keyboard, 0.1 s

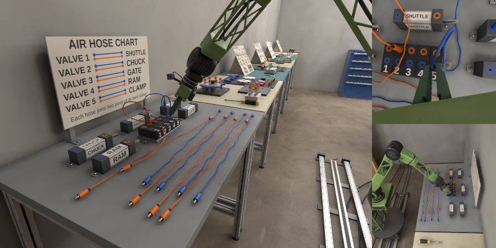R -59 306 880, -50 87 7, 13 0 99, 11. Base. Camera 371, 0 37 93, 100 -1 0

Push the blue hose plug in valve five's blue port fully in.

> f2 x11
